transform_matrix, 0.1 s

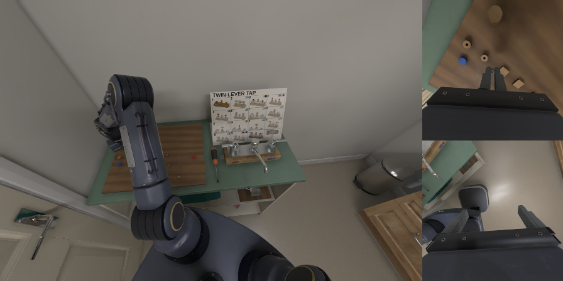R 331 -349 1287, 0 0 -100, 0 -100 0, 110. L 257 608 923, 0 0 -100, 91 -41 0, 7. Base. Head 25 52. Camera 40 34 1582, 56 26 -78, 43 -90 0
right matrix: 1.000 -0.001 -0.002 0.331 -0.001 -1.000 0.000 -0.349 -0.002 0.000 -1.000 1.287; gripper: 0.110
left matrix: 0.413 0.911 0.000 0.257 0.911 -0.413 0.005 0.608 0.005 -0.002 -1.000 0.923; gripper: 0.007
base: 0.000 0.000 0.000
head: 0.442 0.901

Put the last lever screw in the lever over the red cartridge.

right matrix: 1.000 -0.001 -0.001 0.331 -0.001 -1.000 0.001 -0.350 -0.001 -0.001 -1.000 1.287
left matrix: 0.453 0.891 0.002 0.280 0.891 -0.453 -0.001 0.561 0.000 0.002 -1.000 0.936; gripper: 0.000
